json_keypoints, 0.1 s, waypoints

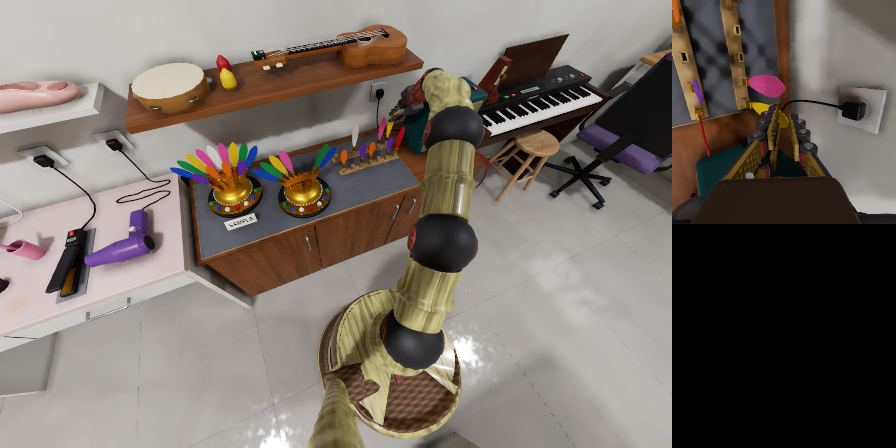R 870 -355 186, 60 6 -80, 80 8 60, 14. Base. Camera 43 167 809, 49 -15 -86, -29 -96 0
{"arm": {"points": [798.6, -362.2, 281.7, 856.9, -356.4, 175.6, 883.8, -353.7, 195.9]}, "base": [0.0, 0.0, 0.000]}

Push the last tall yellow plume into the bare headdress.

{"arm": {"points": [799.4, -361.7, 281.3, 863.7, -355.0, 179.7, 879.5, -353.4, 191.8]}, "base": [-0.5, -0.5, 0.000]}
